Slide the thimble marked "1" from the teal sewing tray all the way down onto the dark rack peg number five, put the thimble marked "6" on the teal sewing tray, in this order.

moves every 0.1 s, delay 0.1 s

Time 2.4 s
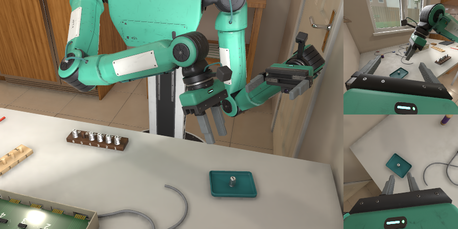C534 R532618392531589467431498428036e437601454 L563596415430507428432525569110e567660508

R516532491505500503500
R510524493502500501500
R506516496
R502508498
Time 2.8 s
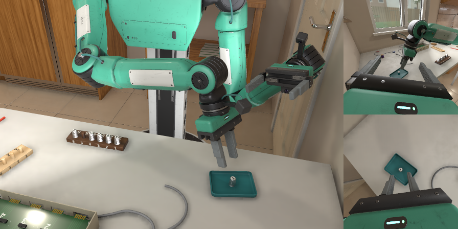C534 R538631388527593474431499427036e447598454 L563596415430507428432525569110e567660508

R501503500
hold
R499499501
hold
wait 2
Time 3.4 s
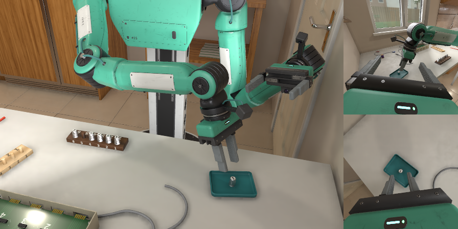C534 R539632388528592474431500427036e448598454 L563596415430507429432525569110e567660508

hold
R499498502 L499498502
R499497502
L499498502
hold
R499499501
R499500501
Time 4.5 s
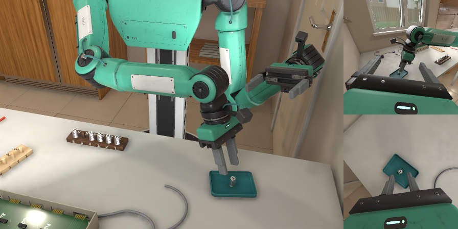C534 R539636387528593474431500427036e449599455 L563596416430507428432525569110e567660508

R505519496
R503513497
R501507499
R500503500
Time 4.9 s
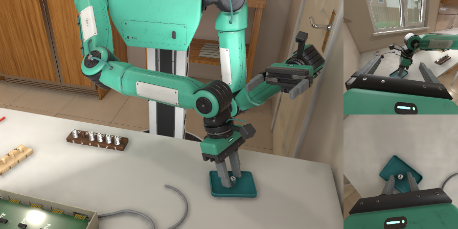C534 R542643385528593475431501427036e453600456 L563596416430507428432525569110e567660508

R500500501
hold
hold
R499499501500500500464
hold
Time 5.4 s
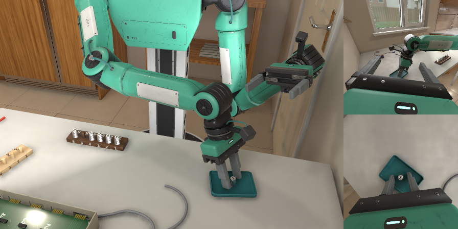C534 R542644385528593475431500427036e453600456 L563596416430507429432525569110e567660508

hold
hold
hold
hold
R499491501
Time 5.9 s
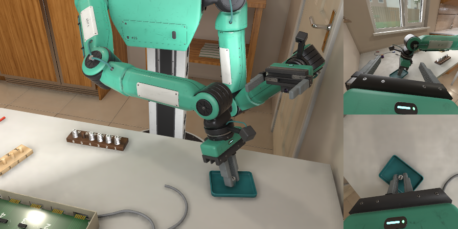C534 R542644385528593475431501427015e453600456 L563596416430507429432525569110e567660508

R499483502
R495473504500499500500
R488467507500498500500
R473468511500498500500
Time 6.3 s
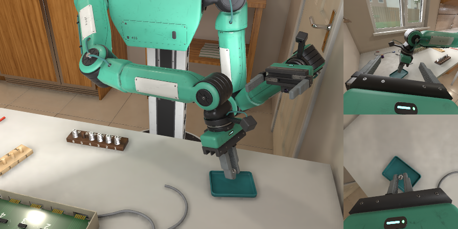C534 R541636386528593475432500427015e452598455 L563596416430507429432525569110e567660508

R459475517500497500500
R450486521500496500500
R447494523501496500500
R447499523501496500500
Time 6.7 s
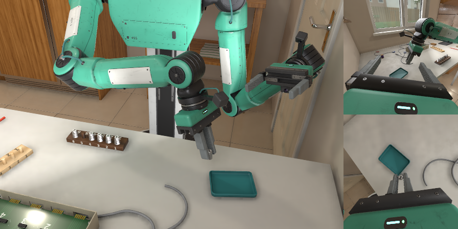C534 R521627394529592475436500423015e428601454 L563596416430507429432525569110e567660508

R447500523501496500500
R446501523501496500500
R446500522500497500500
R446501523500497500500
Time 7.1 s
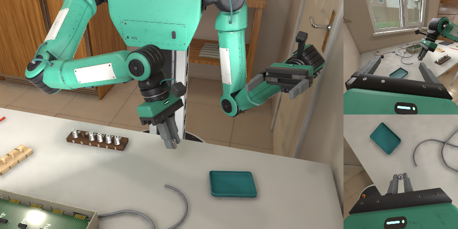C534 R502627402531592477440500420015e411605457 L563596416430507429432525569110e567660508

R447501523501496500500e452510522
R446500523501496500500e454508524
R446500523501496500500e453506527
R445500523500496501500
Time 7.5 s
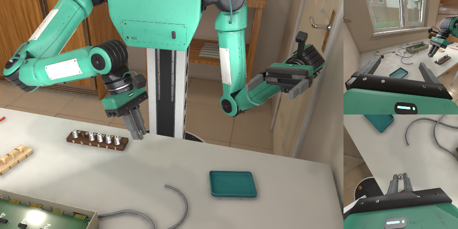C534 R480627411532592478444500417015e391609466 L563596416430507429432525569110e567660508

R447501523500496501500
R446500523500497500500
R447501523501497500500
R450503521501497500500
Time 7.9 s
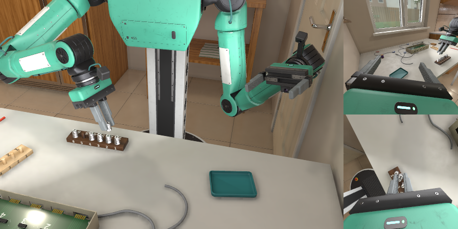C534 R458628421533592479448499415015e371609480 L563596416430507429432525569110e567660508

R456506518500497500500
R467510514500498500500
R479512510 L500499501
R490510505
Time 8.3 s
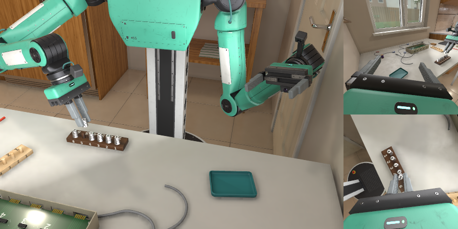C534 R441631428533592481451500413015e355608496 L563596416430507429432525569110e567660508

R496506502
R500503500
hold
R501499501
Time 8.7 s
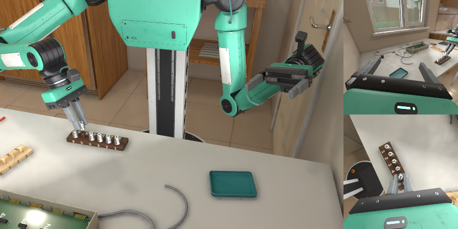C534 R440634428533592481451500413015e355608497 L563596416430507429432525569110e567660508

hold
hold
R500499501
hold
hold
R501500501
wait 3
R500503500500499500500
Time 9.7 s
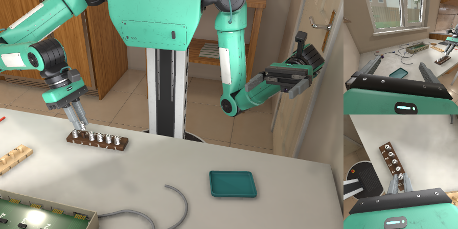C534 R440634428533592481451500413015e355608497 L563596416430507429432525569110e567660508

R500508500500498500500
R500510501500498500500
R500510501
R500510501500499500500
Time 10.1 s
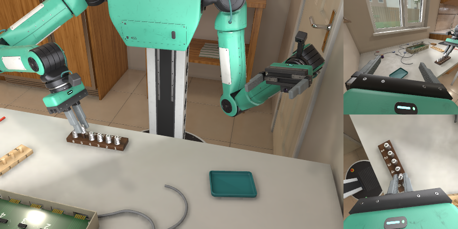C534 R440637428534592482453500412015e355609498 L563596416430507429432525569110e567660508

R500509501
R500508501
R500507501
R500504501
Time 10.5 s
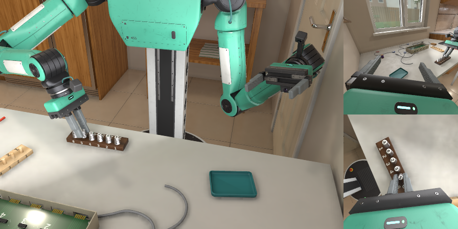C534 R440641428534592482453500412015e355611499 L563596416430507429432525569110e567660508

R500501501
hold
hold
R500500501500500500520
hold
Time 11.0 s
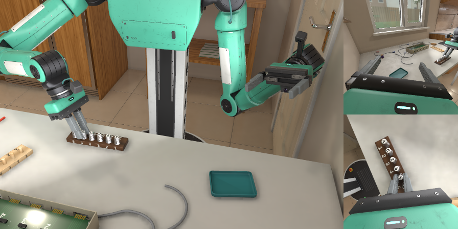C534 R440642428534592482453500412015e355611500 L563596416430507429432525569110e567660508

hold
hold
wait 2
R498492502
R497485503
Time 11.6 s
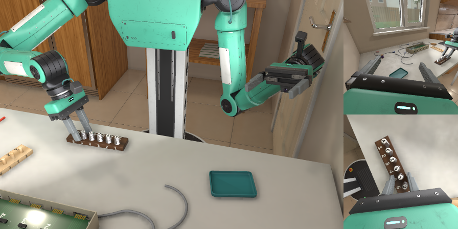C534 R440642428534592482453500412035e355611500 L563596416430507429432525569110e567660508

R504478502
R515478500
R528485496
R536495494
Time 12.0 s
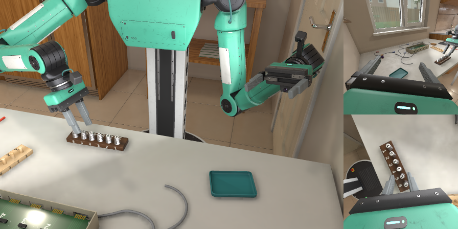C534 R442634428534592482453500412035e356609497 L563596416430507428432525569110e567660508

R534500494
R525500495
R514499498500499500500
R506499500
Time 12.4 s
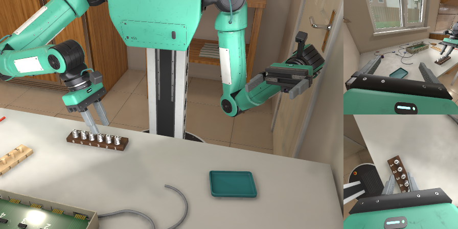C534 R455634426534592482453500412035e365611487 L563596416430507428432525569110e567660508

R502500500500500500500
hold
R500499501
hold
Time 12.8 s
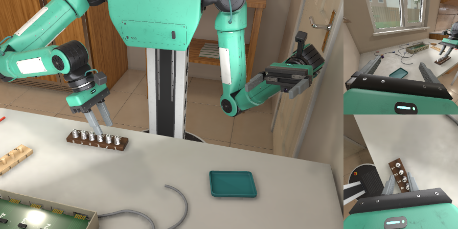C534 R456634425534593483454500411035e366611486 L563596416430507429432525569110e567660508

R500500501
R502506499
R504512497500501500500
R506516497
R506516497
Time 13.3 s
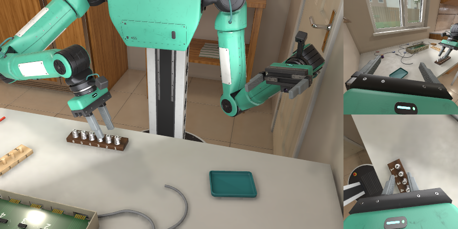C534 R458637424534593483453500412035e367612486 L563596416430507428432525569110e567660508

R504511498
R501505500
R500501501499500500500
hold
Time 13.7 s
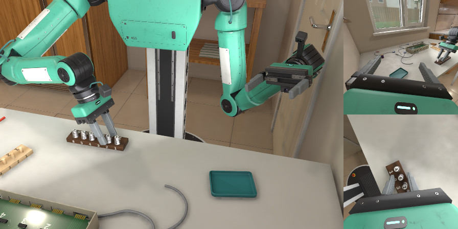C534 R459641423534592482453500412035e368614486 L563596416430507429432525569110e567660508

hold
R500499501500500500465
hold
hold
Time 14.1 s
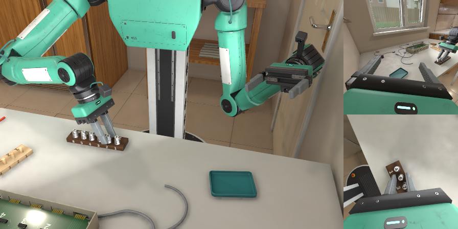C534 R459641423534592482453500412016e368614486 L563596416430507429432525569110e567660508

hold
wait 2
R500493501
R500487501
R500482501
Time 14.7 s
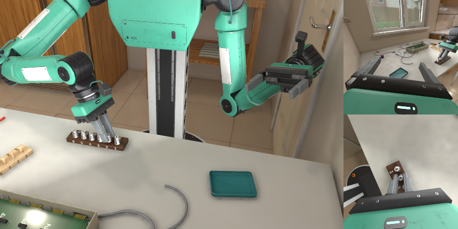C534 R459640423534592482453500412015e368614486 L563596416430507429432525569110e567660508

R501479500
R508474497500501500500
R518473493500502500500
R532480487500504500500e530497473
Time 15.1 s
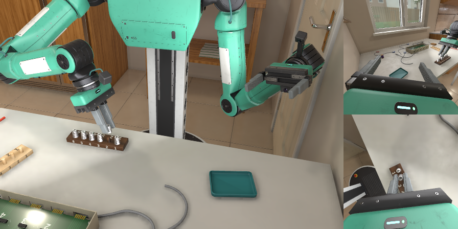C534 R461631422534592482452500412015e369611482 L563596416430507428432525569110e567660508

R542489482500505500500
R547496480500505500500
R548500479499505500500
R548501479499505499500
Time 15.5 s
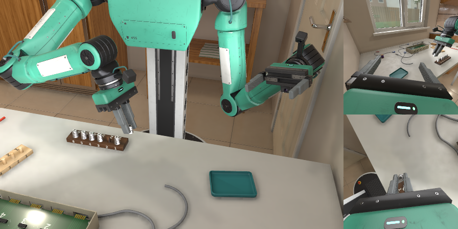C534 R481627413532593480446500416015e389609467 L563596416430507428432525569110e567660508

R549501479499505499500
R549501479499505500500
R548502479499505500500
R548502479499506500500e549495486
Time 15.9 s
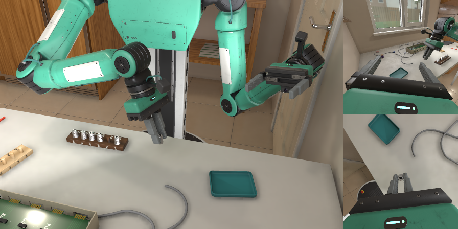C534 R499628405530593478441500419015e403607461 L563596416430507428432525569110e567660508

R548502479499506499500
R548501479499505499500
R547501479499505500500
R547502479499505500500
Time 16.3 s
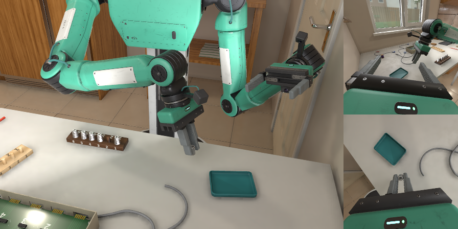C534 R519629396529593476435500424015e424604455 L563596416430507428432525569110e567660508

R546505480499505499500
R541510482499505499500
R533514485499505500500
R521517490
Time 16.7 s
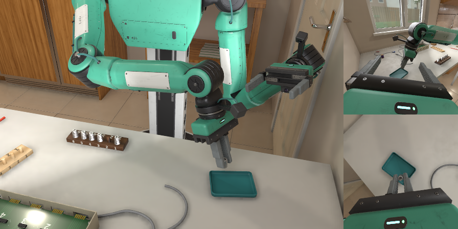C534 R539633387527593473429500430015e449596454 L563596416430507428432525569110e567660508

R510516495
R502512498
R500507500
hold
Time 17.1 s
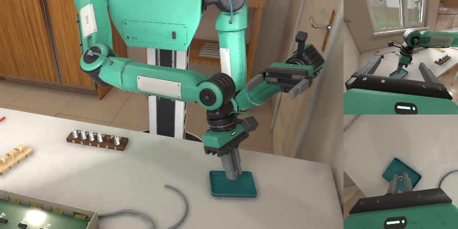C534 R542639385526592473428500430015e453597455 L563596416430507429432525569110e567660508

hold
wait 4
R498498501
hold
hold
